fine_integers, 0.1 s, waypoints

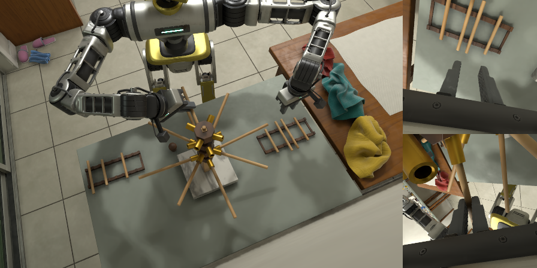R 395 25 309, -32 63 -71, 5 -73 -68, 9. L 370 369 172, 0 0 -100, 36 -93 0, 30. Base. Camera 810 37 1005, -42 2 -91, 12 99 -4
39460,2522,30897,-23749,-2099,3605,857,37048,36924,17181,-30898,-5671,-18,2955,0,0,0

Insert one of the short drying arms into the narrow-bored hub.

40051,2698,30702,-23776,-2075,3692,0,36988,36880,17146,-31004,-5523,-26,2955,65,2,2
